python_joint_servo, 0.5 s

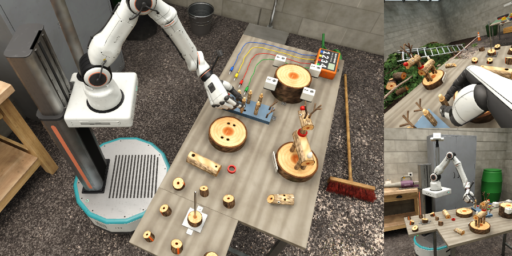R joints -19 33 121 97 -64 56, 690 1 969, 81 -4 -58, -4 -100 0, 2, tips 21 48 176, 23 81 178, 9 62 93, -14 58 82, -31 58 74. Torso joints 595. Base. Camera 450 -933 2026, 0 60 -80, 100 -1 0
arm.servo_j([-0.332, 0.580, 2.120, 1.685, -1.112, 0.972])
arm.gripper.move(0.002)
arm.move_thumb(0.021, 0.048, 0.176)
arm.move_index(0.023, 0.081, 0.178)
arm.move_middle(0.009, 0.062, 0.093)
arm.move_ring(-0.014, 0.058, 0.082)
arm.move_little(-0.031, 0.058, 0.074)
torso.move(0.595)
base.move(0.000, 0.000, 0.000)

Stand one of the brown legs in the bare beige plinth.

arm.servo_j([-0.290, 0.556, 2.154, 1.872, -1.200, 1.008])
arm.gripper.move(0.000)
arm.move_thumb(0.023, 0.063, 0.172)
arm.move_index(0.025, 0.068, 0.173)
arm.move_middle(0.009, 0.064, 0.089)
arm.move_ring(-0.015, 0.061, 0.079)
arm.move_little(-0.030, 0.059, 0.073)
